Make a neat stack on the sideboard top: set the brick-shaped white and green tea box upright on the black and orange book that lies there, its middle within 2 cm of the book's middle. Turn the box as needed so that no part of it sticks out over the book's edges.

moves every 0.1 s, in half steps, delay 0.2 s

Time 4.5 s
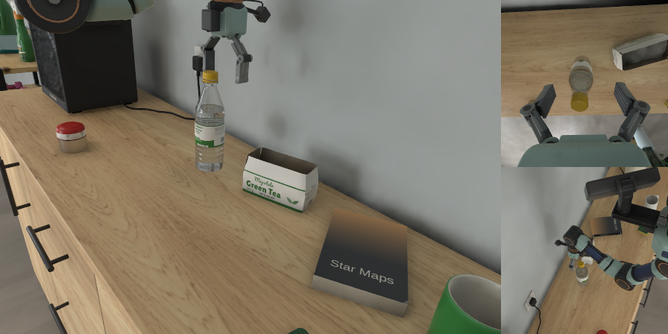C527 R487543433500600500567500426096e424508397

hold
R510504497500506500500
R529512496500518500500
R542518492500528500500
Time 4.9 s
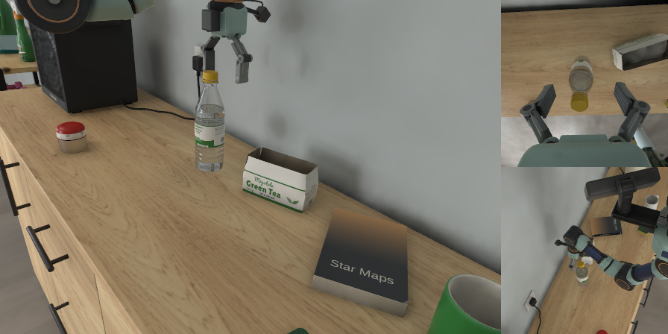C527 R487543433500600500566500425096e424508397

R544520488500534500500
R539522482500536498500
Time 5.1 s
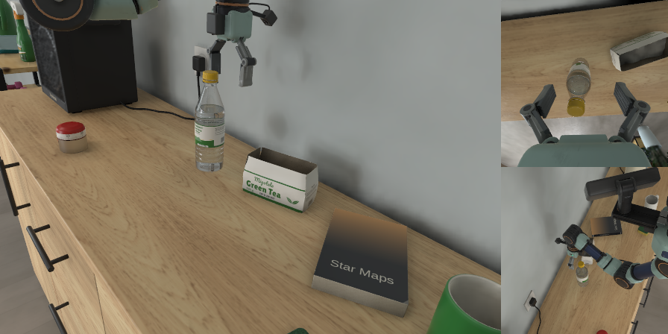C527 R491545433500600500560500420096e425508397

R537522479500536498500
R534524475500538500500
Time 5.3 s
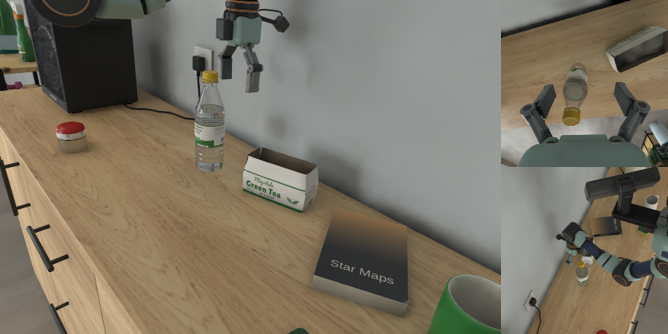C527 R495547431499600500550500413096e429506398

R532524474500536500500
R529526470500536498500
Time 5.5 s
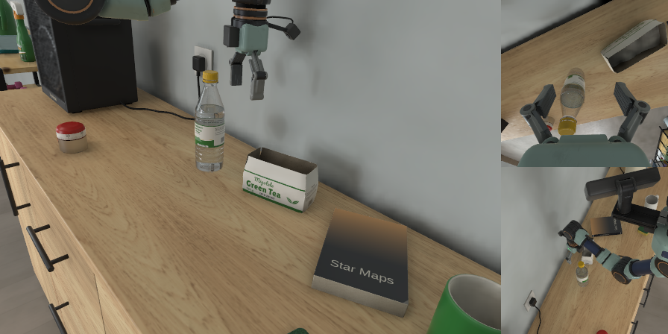C527 R499550429500600500537500407096e431505397

R525526469500536498500
R525526467500538498500
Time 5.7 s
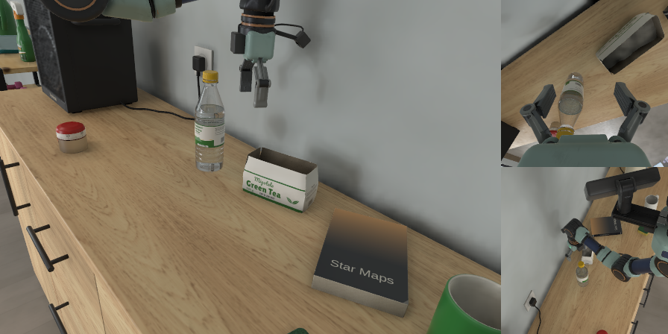C527 R503553426499600500524500403096e433504396

R523524465500538498500
R521524465500536500500
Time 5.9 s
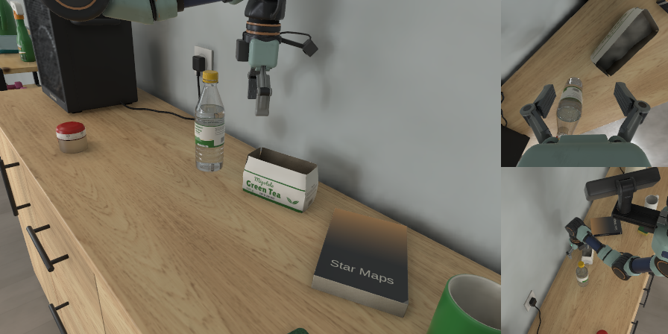C527 R505556422500600500510500401096e434503395

R521526467500536500500
R523526465500538498500
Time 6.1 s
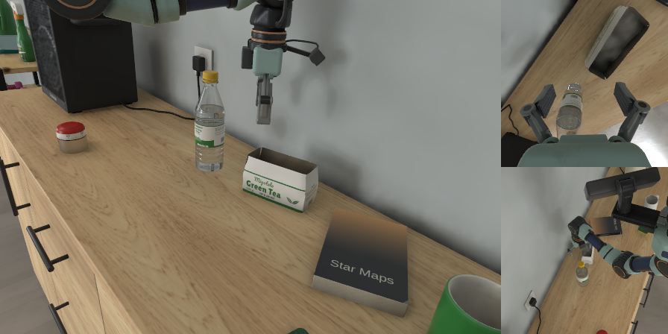C527 R508558419500600500496500400096e435503394

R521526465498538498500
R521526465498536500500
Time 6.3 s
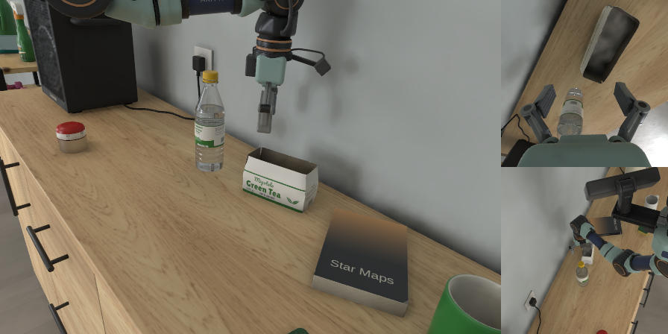C527 R510561415500600500483500402096e437502392

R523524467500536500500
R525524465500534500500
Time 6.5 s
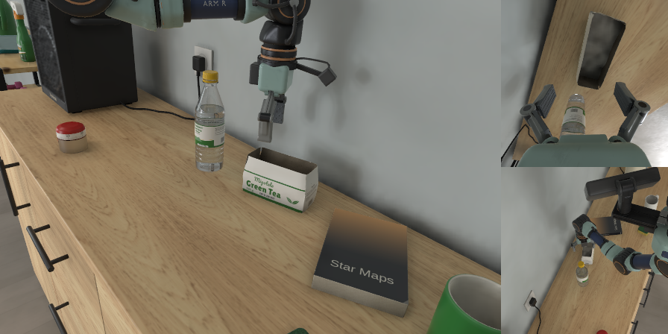C527 R512564411500600500469500405096e438501391

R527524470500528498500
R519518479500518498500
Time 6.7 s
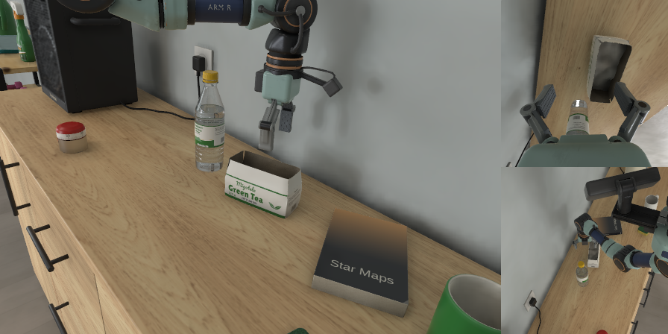C527 R515567408500600500456500410096e441500390

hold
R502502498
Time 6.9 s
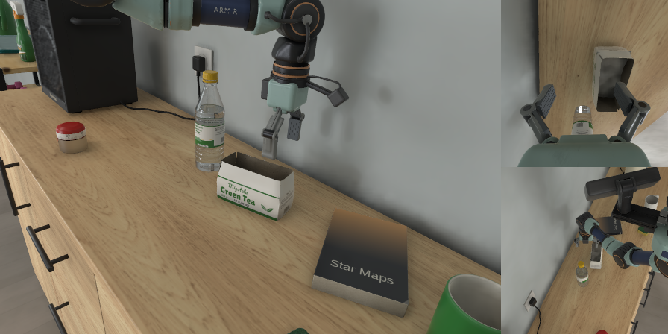C527 R518569404500600500448500414096e444498389

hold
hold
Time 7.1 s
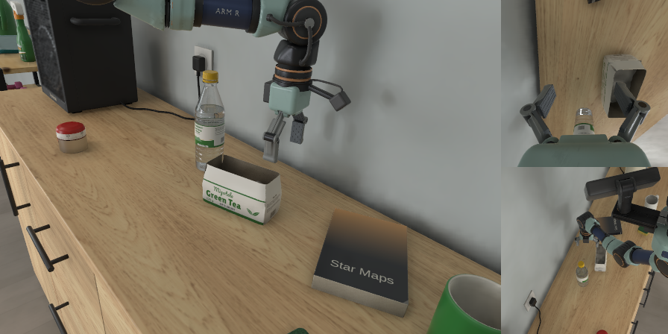C527 R518570404500600500447500415096e445497388

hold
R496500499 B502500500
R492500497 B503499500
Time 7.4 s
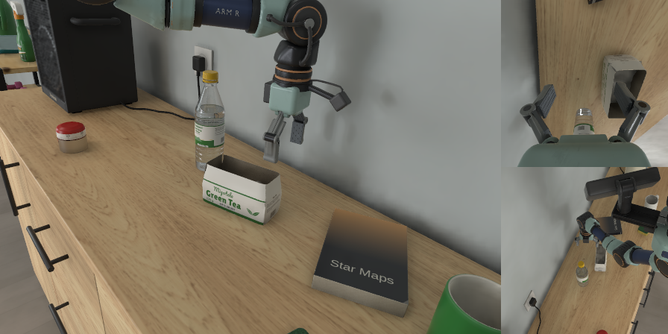C527 R518570404500600500447500415096e445497388

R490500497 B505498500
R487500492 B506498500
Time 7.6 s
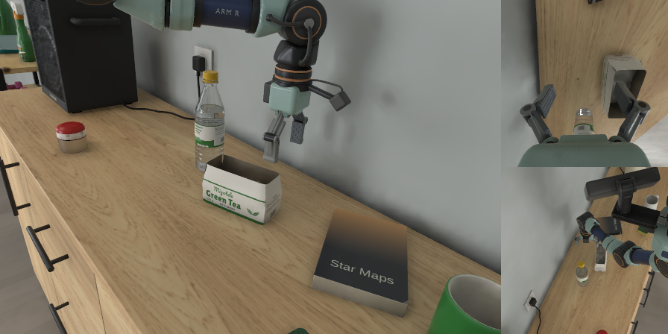C527 R518570404500600500447500415096e444497388

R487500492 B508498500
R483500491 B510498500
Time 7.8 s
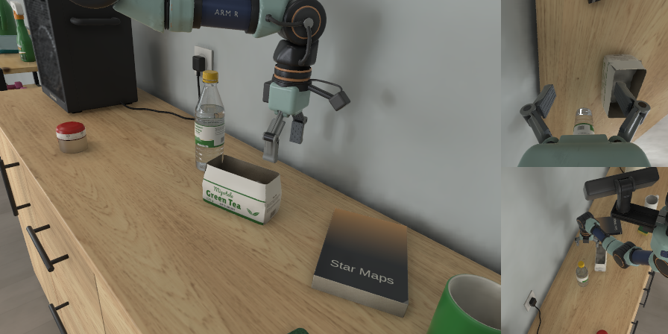C527 R518570404500600500447500415096e444499388

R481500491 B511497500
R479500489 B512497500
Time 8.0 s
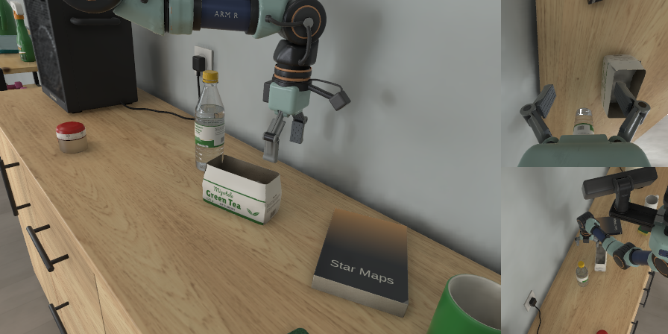C527 R518570404500600500447500415096e444500389

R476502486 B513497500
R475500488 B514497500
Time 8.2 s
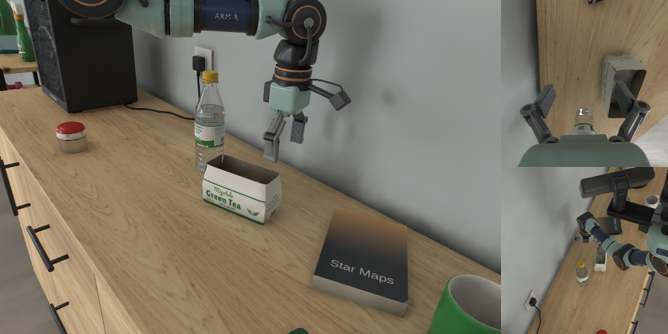C527 R518570404501600500447501415096e443502389

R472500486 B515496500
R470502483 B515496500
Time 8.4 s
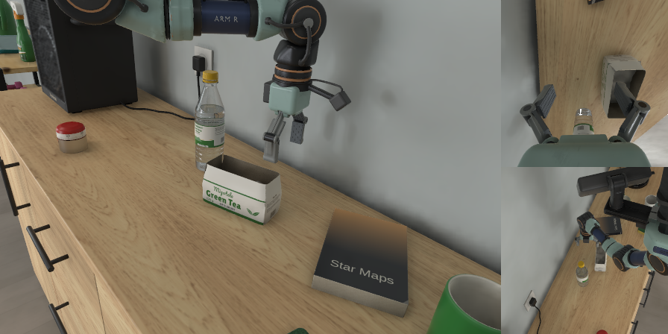C527 R518570404500600500447500415096e443504389

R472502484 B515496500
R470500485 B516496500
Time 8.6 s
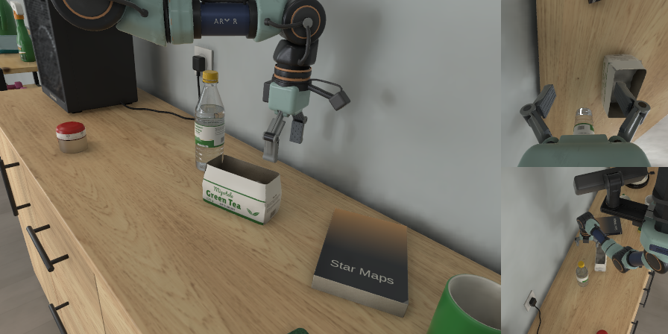C527 R518570404500600500447500415096e443506390

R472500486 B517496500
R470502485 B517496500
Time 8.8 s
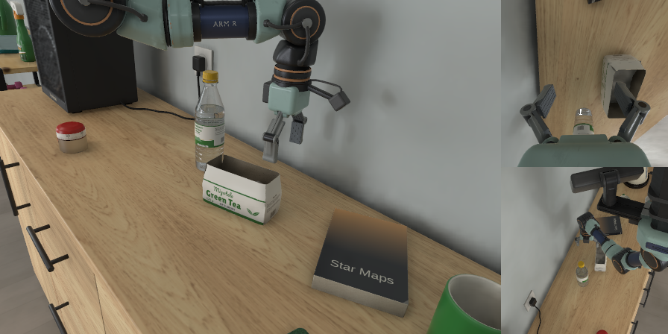C527 R518570404500600500447500415096e442508391

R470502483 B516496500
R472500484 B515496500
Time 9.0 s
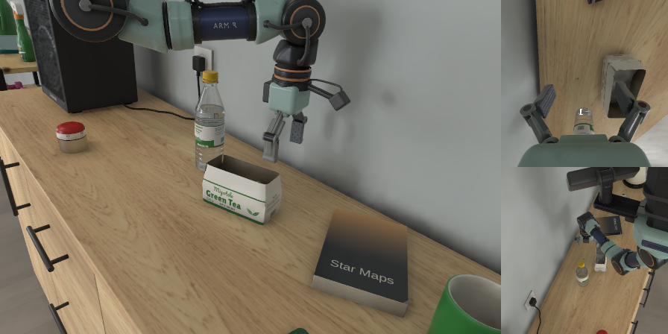C527 R518570404501600500447501415096e442510391

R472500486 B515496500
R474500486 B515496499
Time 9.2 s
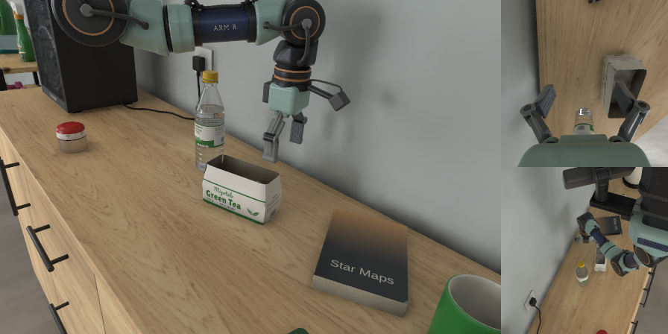C527 R518570404501600500447501415096e442511392

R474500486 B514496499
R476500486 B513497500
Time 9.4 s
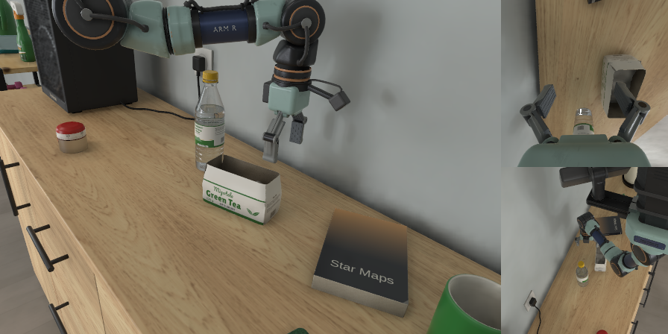C527 R518570404501600500447501415096e442513393

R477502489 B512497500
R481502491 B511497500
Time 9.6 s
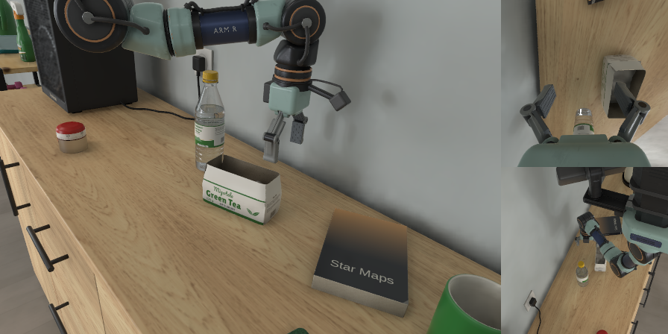C527 R518570403501600500447501415096e442514393

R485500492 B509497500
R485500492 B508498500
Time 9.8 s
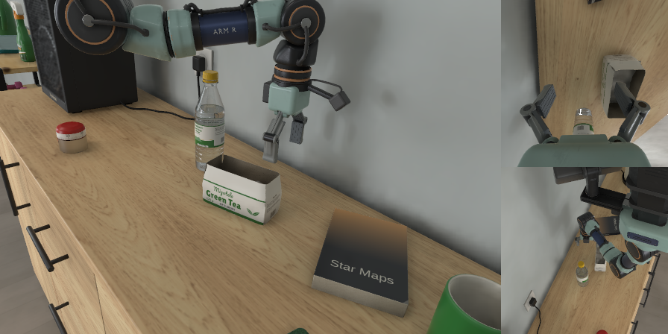C527 R518570404500600500447501415096e442515394

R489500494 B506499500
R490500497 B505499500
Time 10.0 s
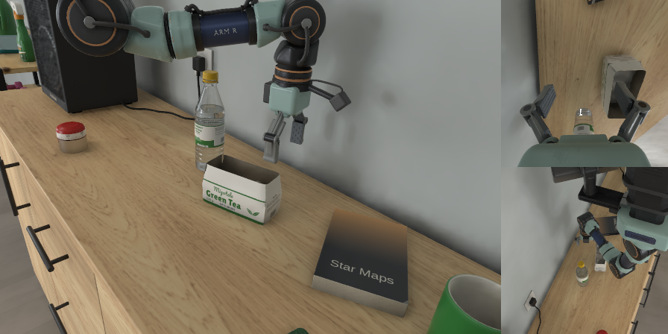C527 R518570404500600500447500415096e442515395

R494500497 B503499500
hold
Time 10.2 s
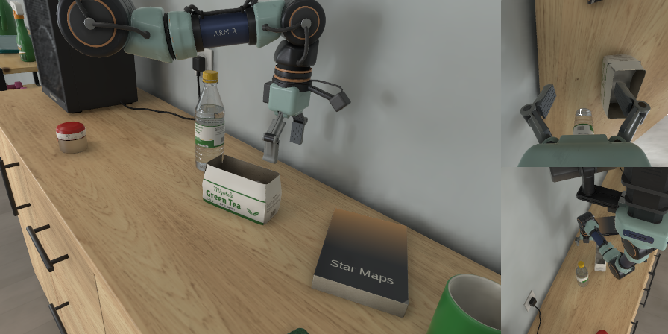C527 R518570404500600500447500415096e442515395

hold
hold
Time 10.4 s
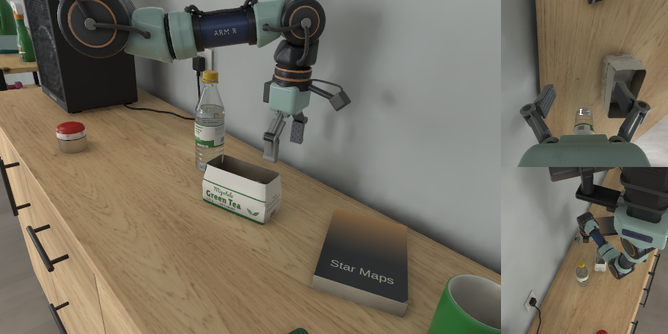C527 R518570404500600500447500415096e442516395

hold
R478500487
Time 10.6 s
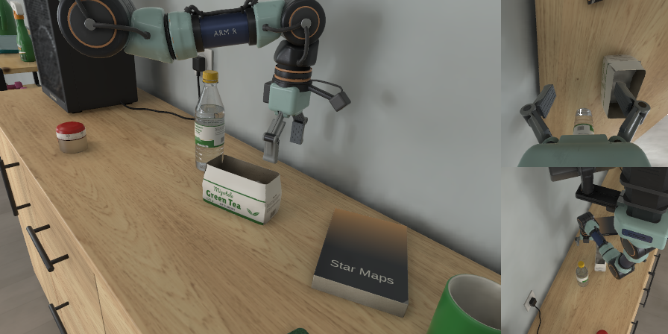C527 R518570404500600500447500415096e442516395

R455502473
R438504465
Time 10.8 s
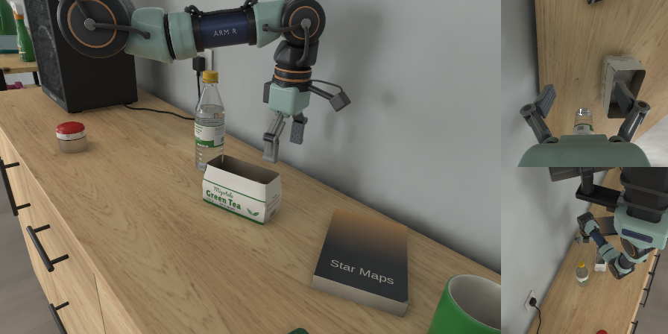C527 R518570403500600500447500415096e442516395

R438504465
R437512464
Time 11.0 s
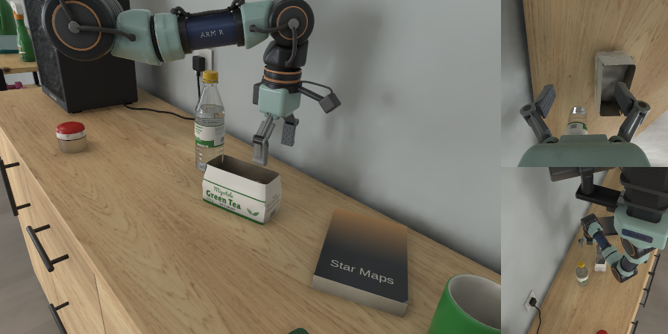C527 R512570400500600500447500415096e437517394

R442524467
R465546479498498502500
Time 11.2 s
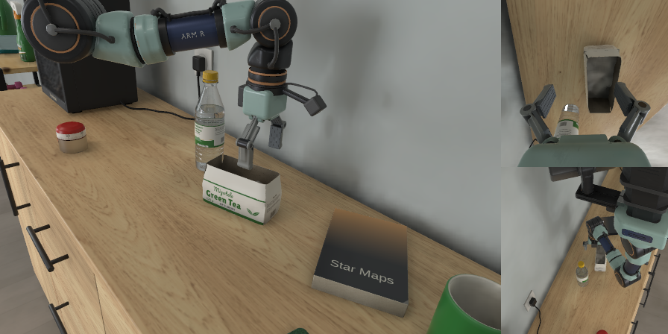C527 R505570396501600500447501415096e430518393

R489564492
R500564500
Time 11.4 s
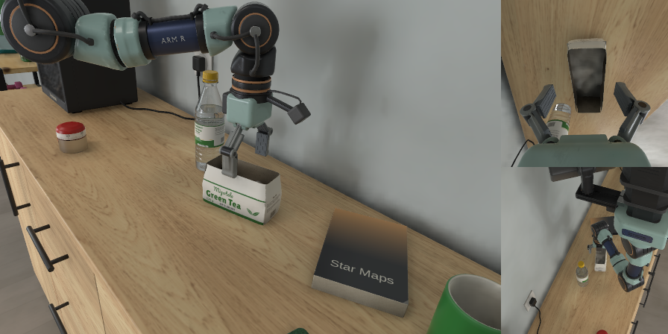C527 R499574393500600500447501415096e424519393

R500548500
R500526500
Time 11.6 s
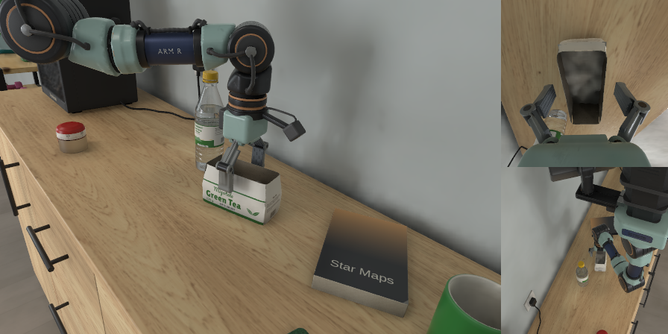C527 R499581392500600500448500415096e423519393

hold
hold
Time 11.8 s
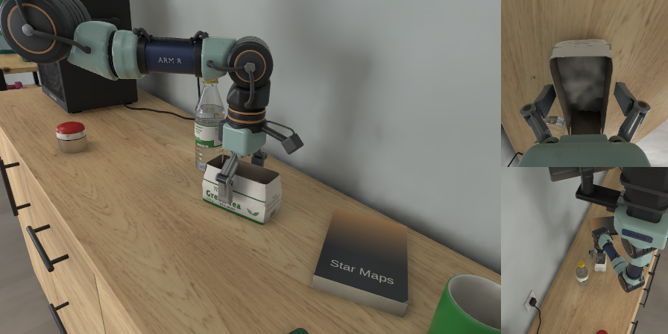C527 R499586392499600500448499415096e423519393

R500498500500500500467
hold
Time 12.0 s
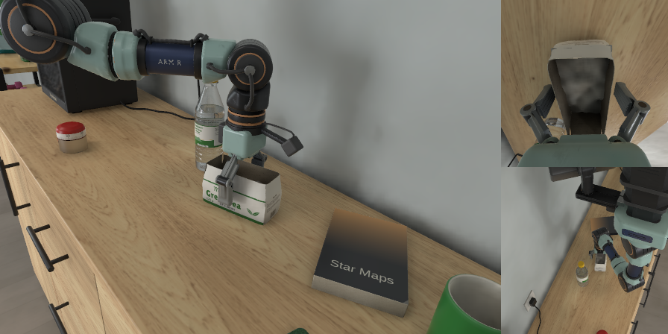C527 R499586392500600500448499415096e423519393

R500500500
hold
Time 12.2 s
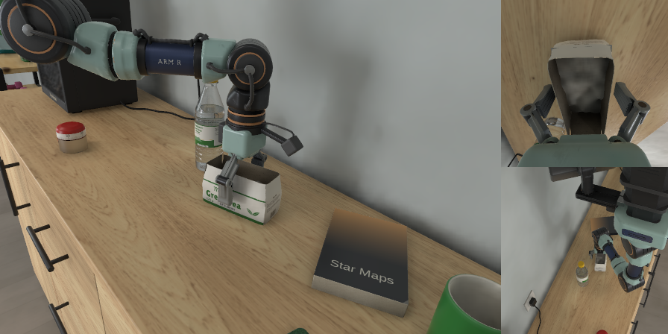C527 R499586392500600500448499415094e423519393

hold
hold
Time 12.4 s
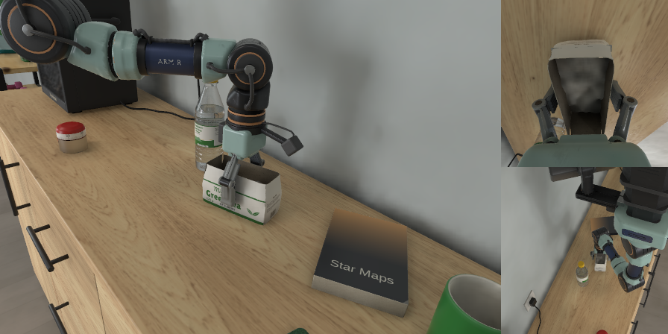C527 R499586392500600500448499415071e423519393

R500498500
R500490500
R500476500
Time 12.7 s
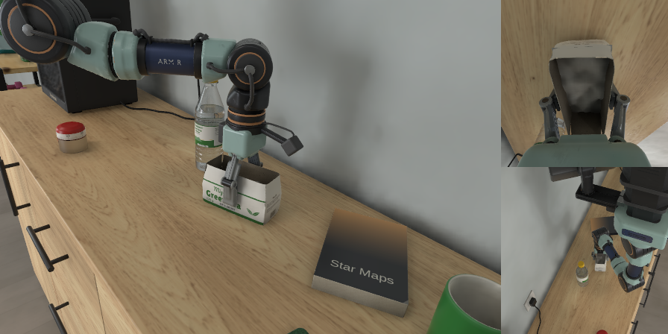C527 R499586392500600500448499415065e423519393

R500460500
R500450500
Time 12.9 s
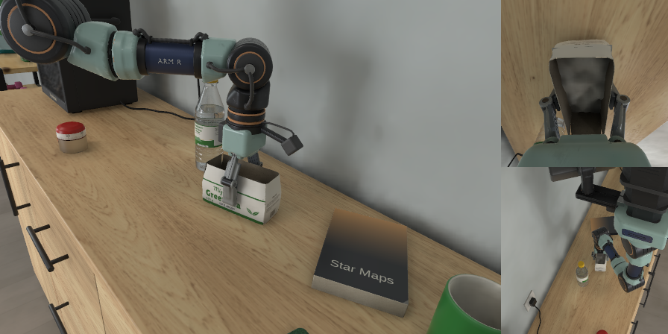C527 R499585392500600500448499415065e423519393

R500452500
R500460500
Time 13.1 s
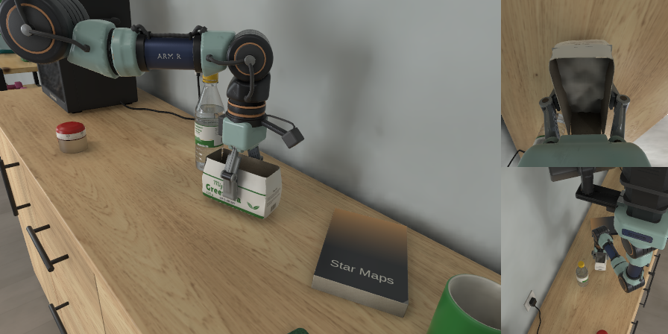C527 R499581392500600500448500415065e423519393

R500478500
hold
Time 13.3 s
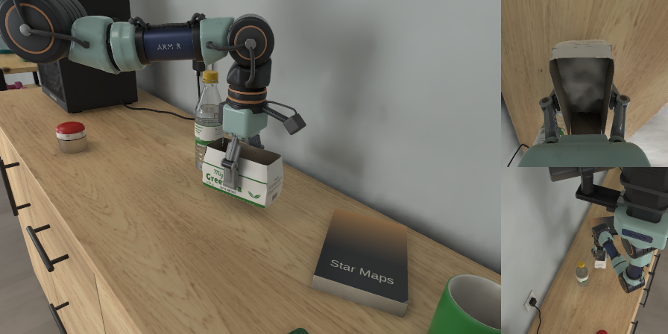C527 R499576392500600500448500415065e422519393

hold
hold
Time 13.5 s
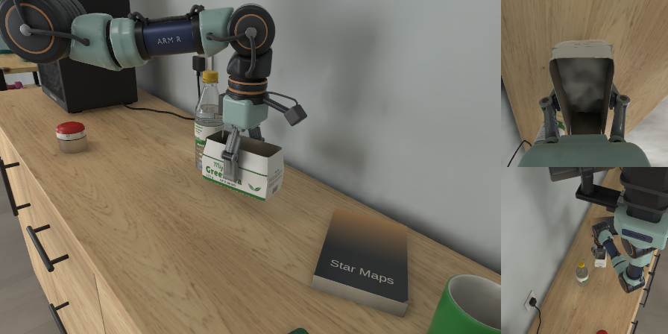C527 R499573392500600500448500415065e423519393

hold
R518498488502510500500
R534498477502520498500
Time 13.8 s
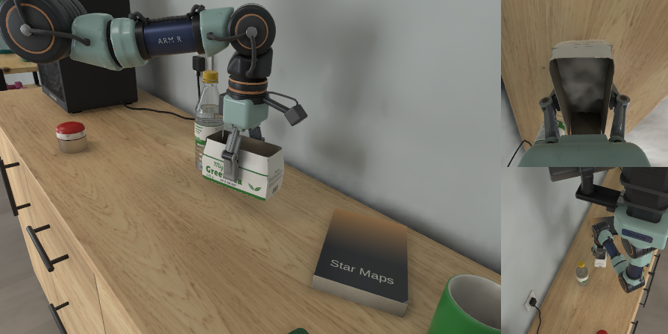C527 R499573392500600500448499415065e423519393

R545498470500528498500
R543500470500534500500
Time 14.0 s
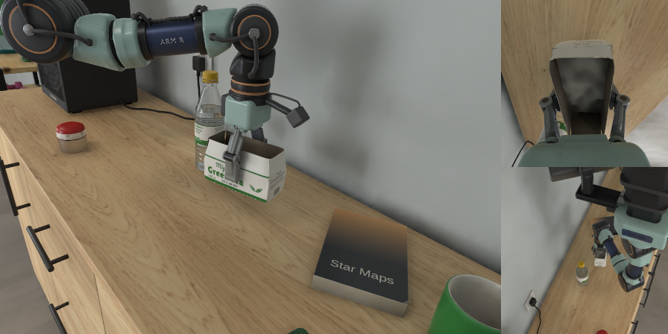C527 R501573391500600500444500417065e424519393

R545498470500538500500
R545498468500538500500
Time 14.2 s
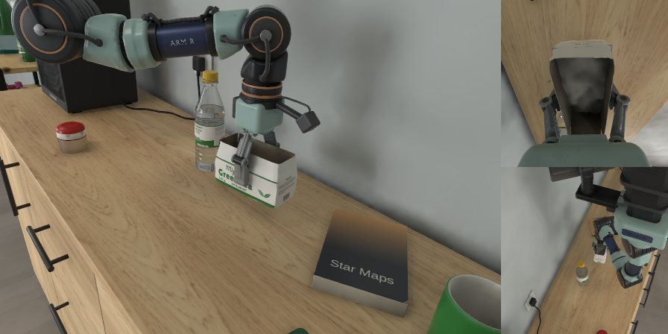C527 R506573388500600500435500424065e428518392

R543498470500538500500
R545498468498538500500
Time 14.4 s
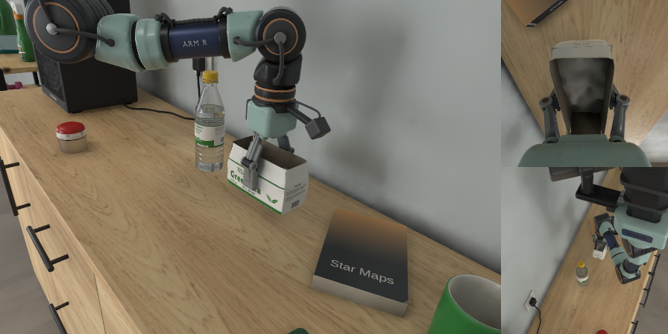C527 R511573384500600501425500434065e433518392

R545498468498536500500
R545498470500536498500
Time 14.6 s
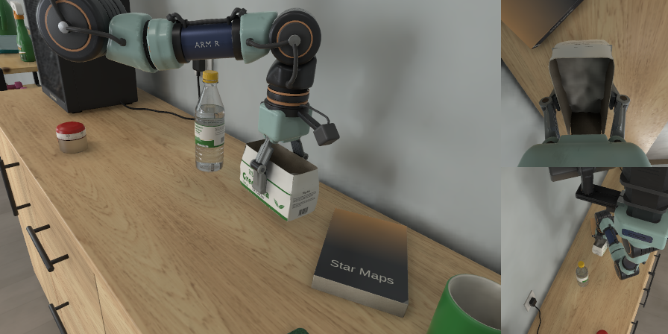C527 R515573381500600501416500446065e438517391

R543498470500538498500
R543498470500538500500
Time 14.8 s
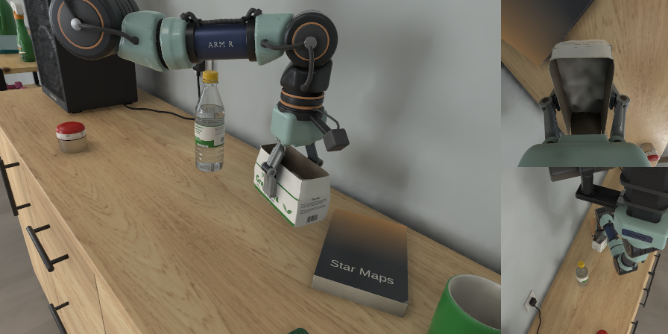C527 R520573378500600500409500458065e443515389

R545498468500538500500
R545498468500536500500
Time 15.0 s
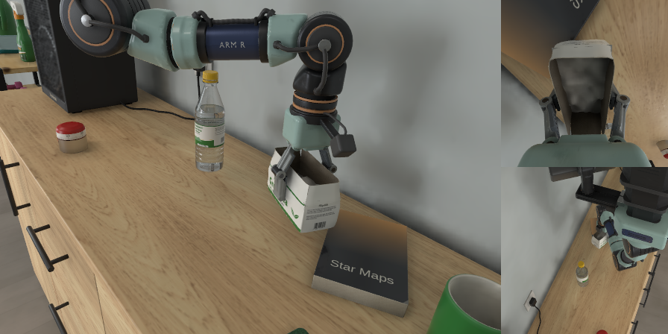C527 R524573375500600501404500471065e448514388

R543498470498536500500
R545496468498538498500
